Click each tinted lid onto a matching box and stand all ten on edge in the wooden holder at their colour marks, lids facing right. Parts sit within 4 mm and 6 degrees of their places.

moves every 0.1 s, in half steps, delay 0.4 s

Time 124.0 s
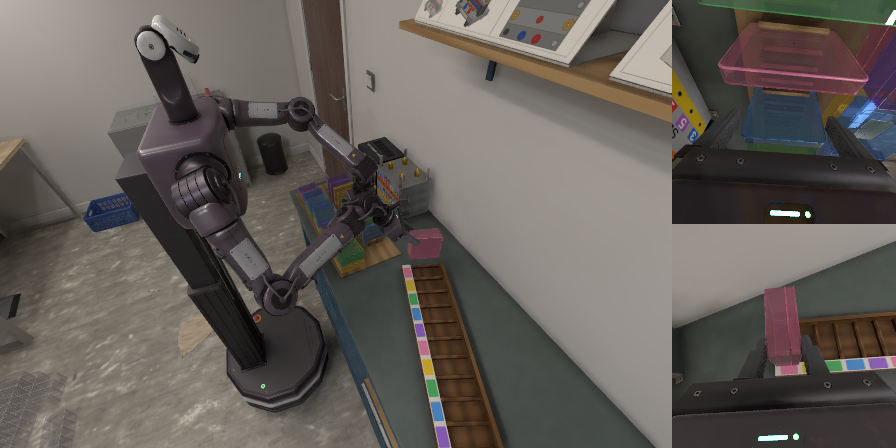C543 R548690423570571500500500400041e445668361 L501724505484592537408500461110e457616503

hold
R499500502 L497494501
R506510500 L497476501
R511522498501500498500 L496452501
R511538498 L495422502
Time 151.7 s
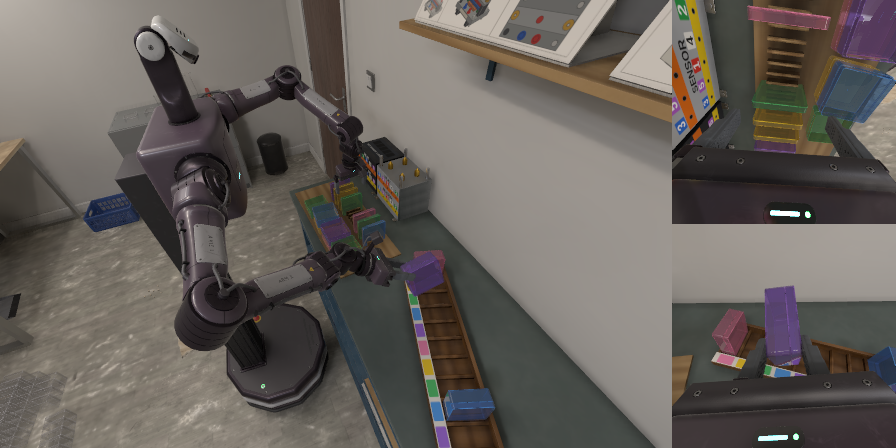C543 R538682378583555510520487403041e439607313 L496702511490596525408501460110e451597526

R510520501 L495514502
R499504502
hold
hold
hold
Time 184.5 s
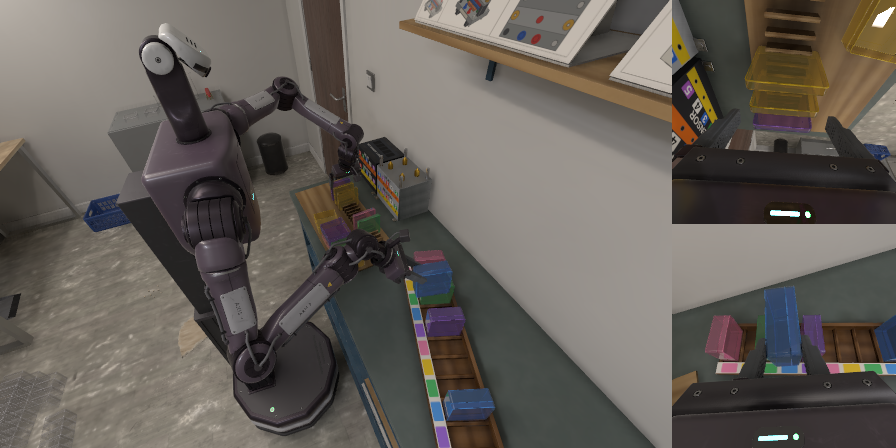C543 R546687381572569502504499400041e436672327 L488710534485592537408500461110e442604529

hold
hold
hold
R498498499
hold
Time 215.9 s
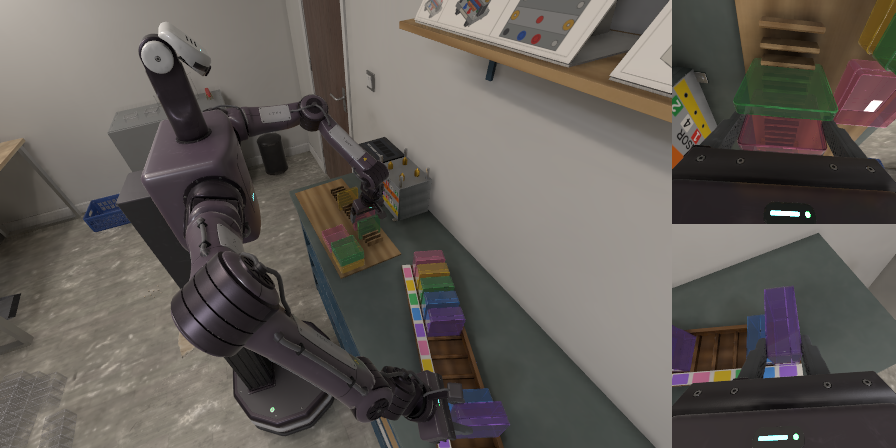C543 R550695297571571500500500400041e461580295 L509716485487593533408500461098e469606495

R498528506 L477454494445502476500
R501524504 L468478489440502472500
R499522502 L463492485438502471500
R503520499 L456502480440504472500e368538584
R507514498 L451506476441504470500
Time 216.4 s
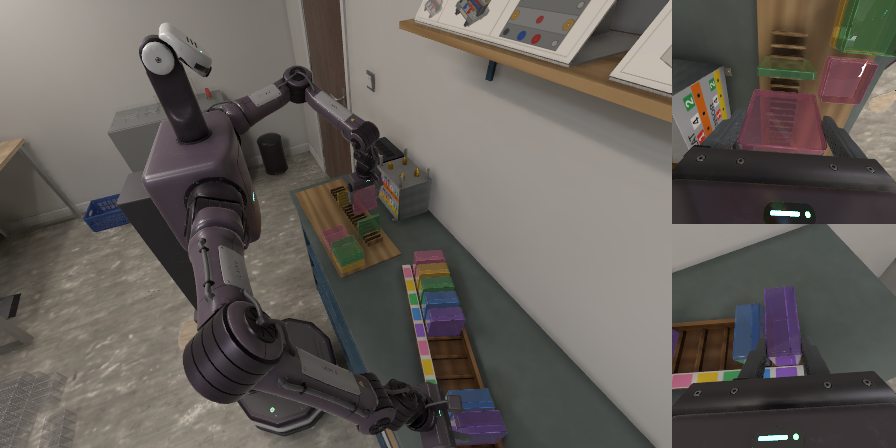C543 R552708297571570500501500400041e458596290 L507692484502600499407502462098e452592519

R505514498 L441514475441502470500
R502516501e473556497 L430524475440502472500
R497516503e475550499 L426540476444502473500
R493516502e480540501 L426560476447502475500
R497508501e487526502 L438580478457502478500
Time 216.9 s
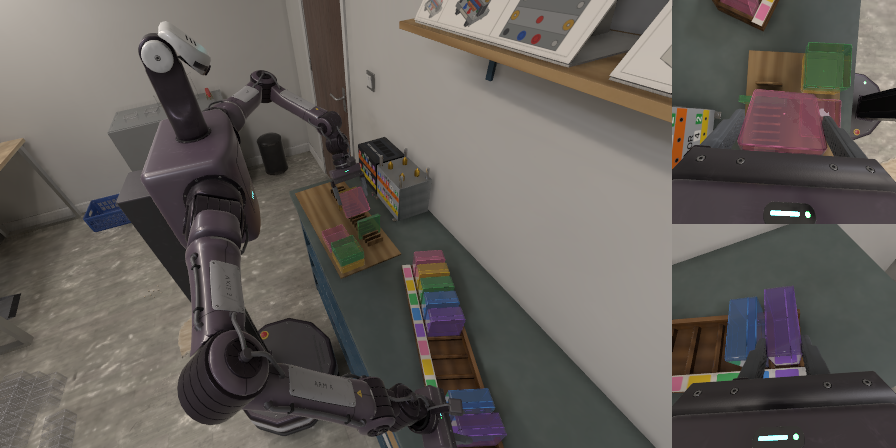C543 R554713296571570500501500400041e451610288 L495693478525584451407505463098e415602541

R498504499e497514501 L451592483467502484500
R498502499 L468584489482500491500
L485566495493500495500
L494538498
hold
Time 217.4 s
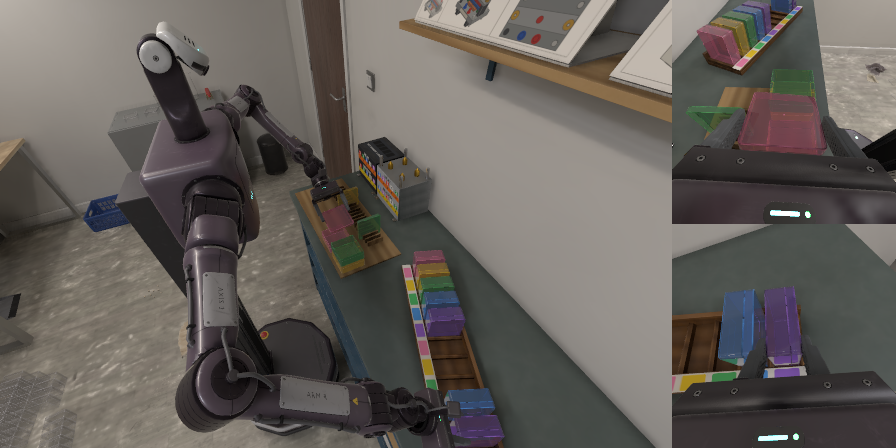C543 R553716296572570500501500400041e447618287 L479710472537548420408508462098e405615541

L498502499
hold
hold
R497502501
hold
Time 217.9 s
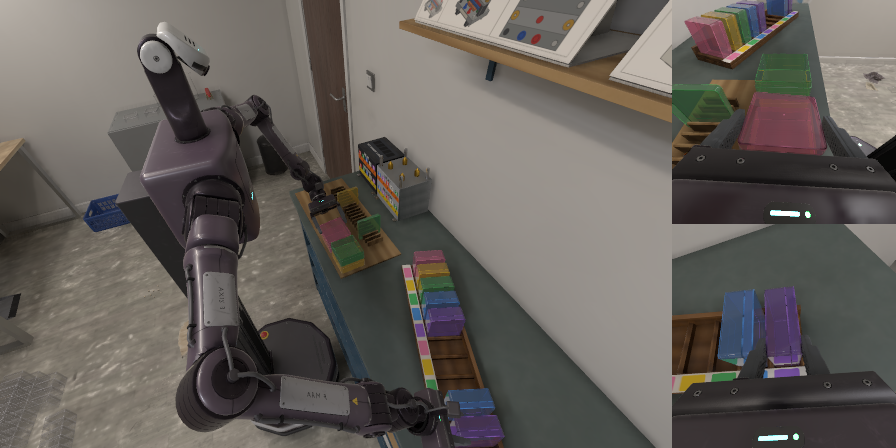C543 R554716296572570500501500400041e447618287 L477719471538545419408509462098e409621540

L500500500
R497502501501500503500
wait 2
R498502499499500502510 L500496500492500497500
R498502499499500502504 L501496498487500495500
L499508497491500497500
L498522499
L500524500
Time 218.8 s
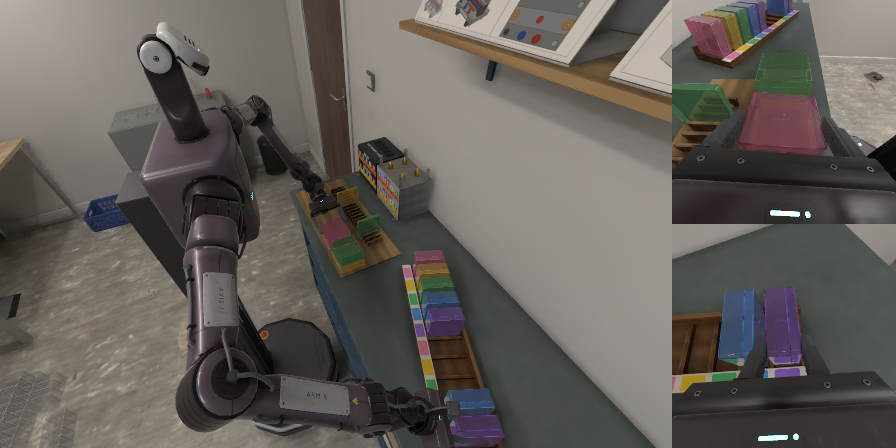C543 R554716297572570500500500400041e447618288 L477719471538543418408509462098e409622540

L500518500
L501510504
R496494499 L502504511
R486478497 L500504511495500502500
R478466503 L497506508488500504500
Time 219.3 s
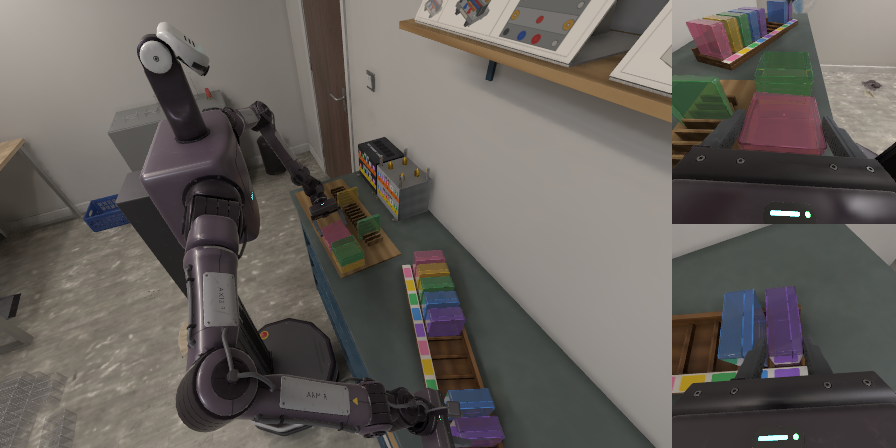C543 R553717296571570500500499400045e447618288 L477724471539538416408508461098e411627538

R471458511499498497500e579380524 L499508504490500505500
R467454514e567392532 L499508502494500506500
R465448515499496496515e539418529 L499506504496500505500
R454454541494488487500e522442523 L496504501499500504500
R447458572488480479500e510472512 L497502501501500503510
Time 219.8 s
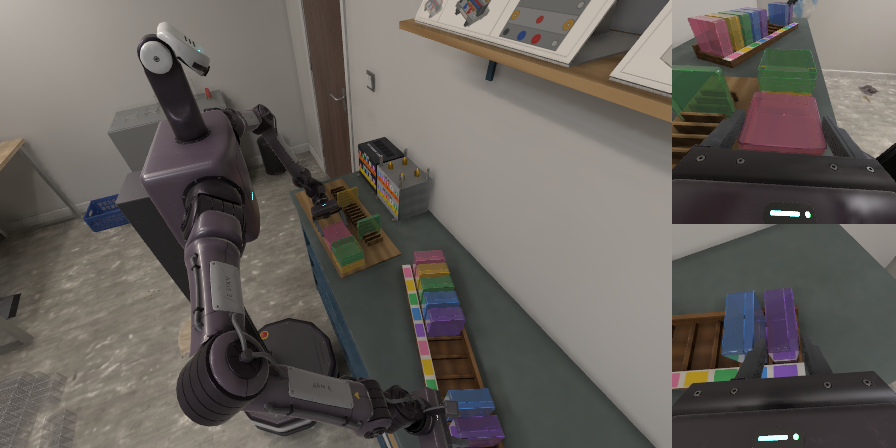C543 R550712297571570500501499400045e458600290 L478725473538535414408503461098e413630536

R447472589488474474500e499506497 L498500499502500501507
R452482598487470472500e490538486 L498500499
R457488597484470469500 L499502497502500501500
R459488596484468467500 L499502496506500502500
R458488593484468467500 L500502494508500503500
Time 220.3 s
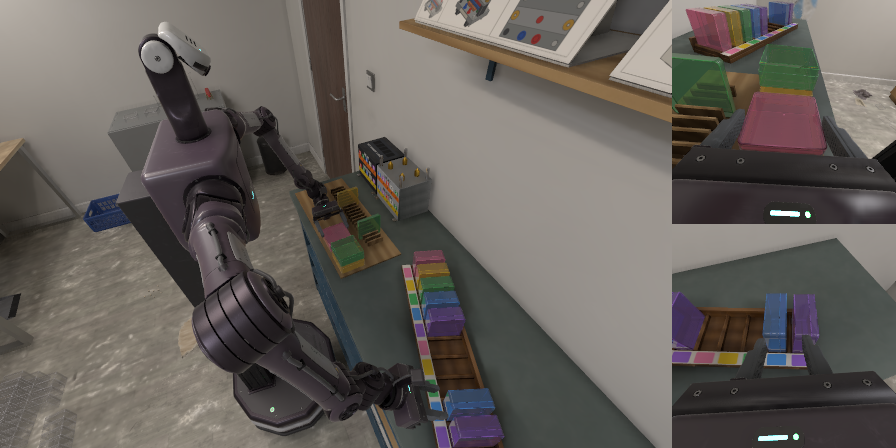C543 R538700311580560506514492401056e464586295 L478727473536535414408500461098e413631536

R460486590482468466500 L499504496508500503484
R460486590483466464500
R460488588483464464500 L498502499
R460488588482464466500 L498508499502500501500
R460488588480464465500 L498516499503500503500
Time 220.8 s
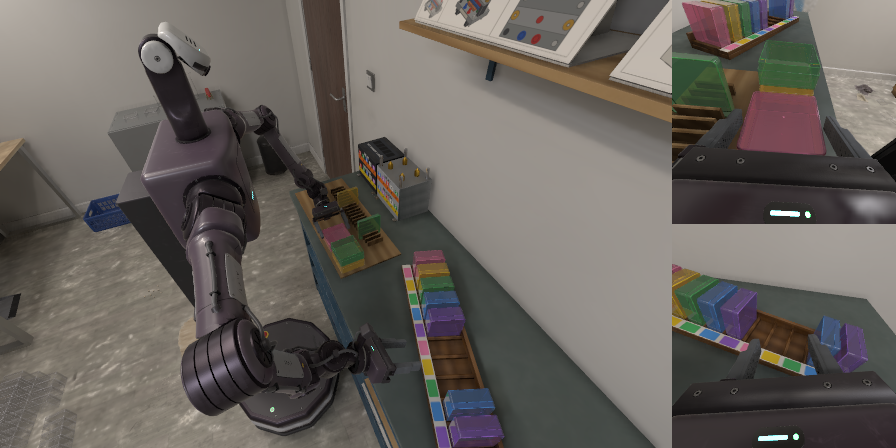C543 R527697337590536524536469412060e452606288 L479728472536540416408500461098e414629536

R458490587482464466500 L498522499505500504500
R459490585482464466500 L497530501509500503500e519506494
R461492586482464466500 L497532501
R461492586482464466500 L497534501509500505500
R461494586482466466500
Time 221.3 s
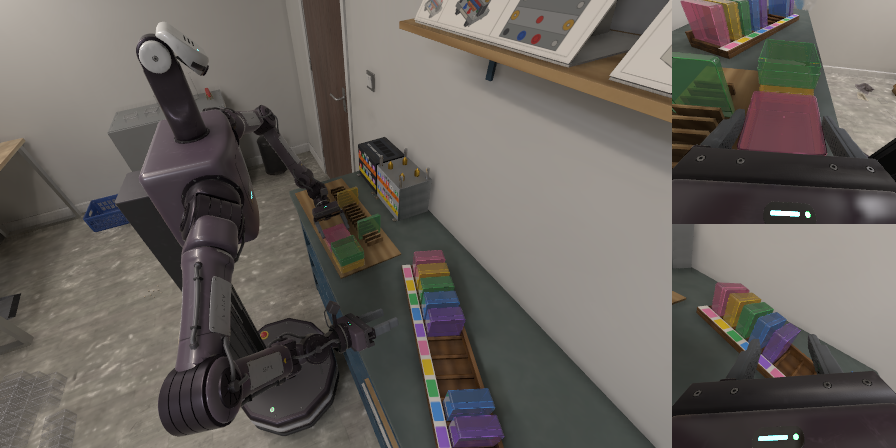C543 R516693361586513550547442434060e439624288 L479728472536540415408500461098e415630536

R460494588482466466500 L496530501
R458494589482464466500 L496512501504500501500
R455494590482464468500 L496492499500500500500
R453492589482466468500 L496472499
R449492590482468468500 L498448499
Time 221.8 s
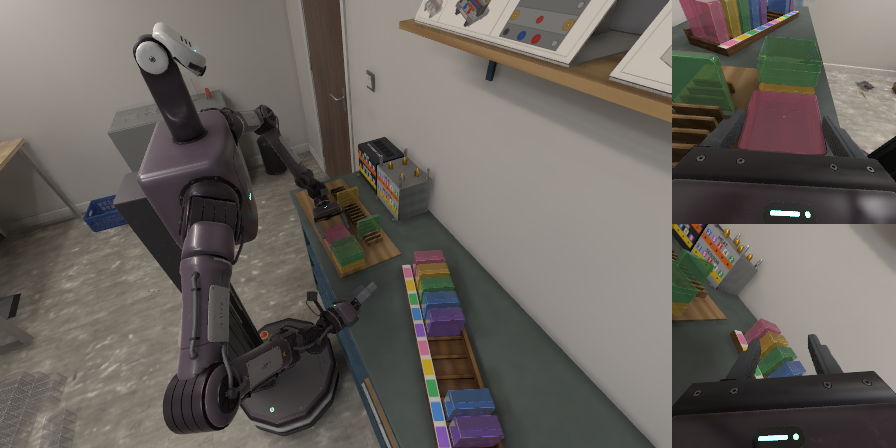C543 R504691385567498574541418461060e437634291 L479728472535541416408500461098e416629536

R444494591484468469500 L494424498498498499500
R447494594483468471500 L496402499498496499500
R458496600484470473500 L505386498500488500500
R468500601486474474500 L515378493500480500500
R479502594488478479500 L528390482498476499500
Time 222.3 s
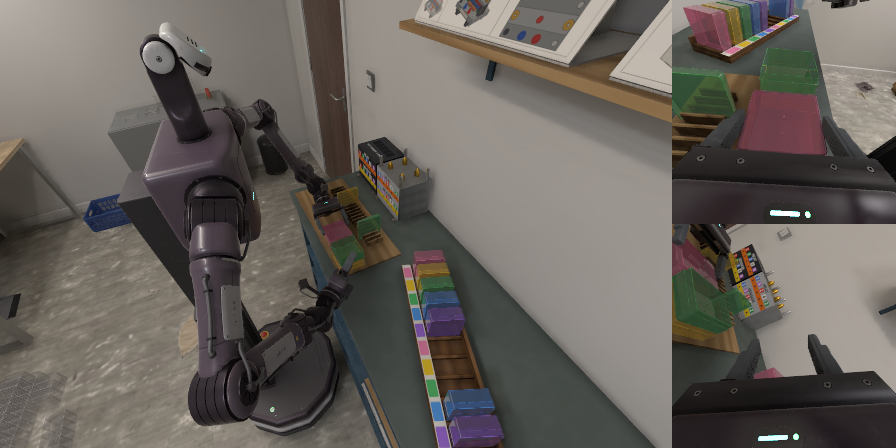C543 R491690413537495593518403487060e442640294 L479715472536541416408500460098e411622539

R491502584490484486500 L537408475498478499500
R501502564494492494500 L537440473498486499500
R503502544496498499500 L533468473500492500500
R503502520 L521486484e521500501
L505496493e515496501
